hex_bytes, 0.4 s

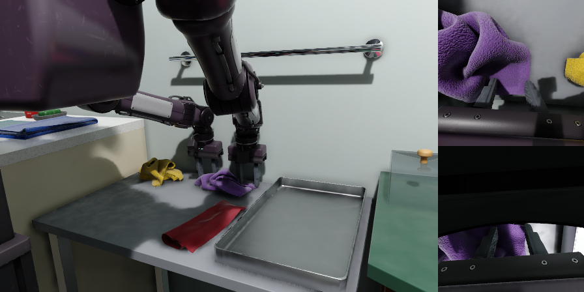R 78 366 971, 3 100 6, 90 0 -44, 45. L -52 367 1051, 6 99 11, -89 0 45, 46. Base. Camera 1104, -1 25 97, 100 4 0

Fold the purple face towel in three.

7FA80080580080080097D8007FF82C800800800947800800800
